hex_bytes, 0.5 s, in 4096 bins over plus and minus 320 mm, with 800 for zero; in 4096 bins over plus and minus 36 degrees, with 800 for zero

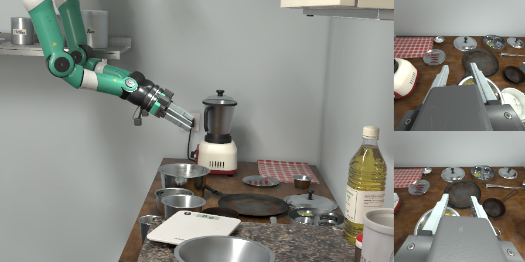R -16 398 2122, 87 50 2, -4 12 -99, 46. L -8 398 2295, 86 50 -11, -5 -12 -99, 46. Base. Camera 683, 1 19 98, 100 -4 0

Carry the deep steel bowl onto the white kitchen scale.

7048238968008008006CC7087DD8918008008006CC800800800
